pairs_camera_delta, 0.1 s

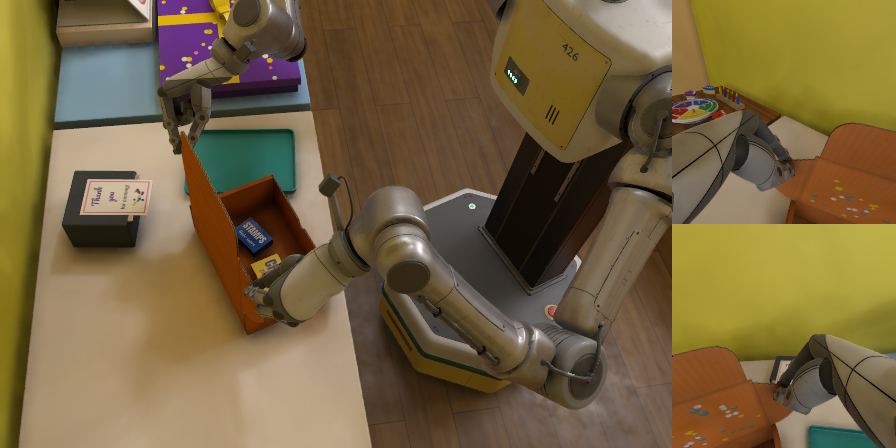R -248 -127 1043, -11 95 29, -99 -12 1, 0, tips 17 44 134, 19 57 136, 7 48 68, -11 46 61. L -112 93 907, -60 14 79, 49 -72 50, 0, tips 17 -43 134, 21 -57 136, 7 -48 68, -11 -47 60. Base. Camera 1016, 5 -55 -84

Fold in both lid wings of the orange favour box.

R: position x=+26 y=+9 z=-2 rotation rx=-0.4 ry=+4.8 rz=+7.3 thumb thumb_x=+2 thumb_y=+13 thumb_z=-5 index index_x=+2 index_y=-16 index_z=-6 middle middle_x=+0 middle_y=+1 middle_z=-1 ring ring_x=+0 ring_y=+1 ring_z=-1 | L: position x=+8 y=-19 z=+16 rotation rx=+0.5 ry=-4.9 rz=-7.6 thumb thumb_x=+1 thumb_y=-13 thumb_z=-5 index index_x=+0 index_y=+17 index_z=-7 middle middle_x=+0 middle_y=+0 middle_z=+1 ring ring_x=+0 ring_y=+0 ring_z=+0 | base forward=+0 left=+0 turn_left=+0.0
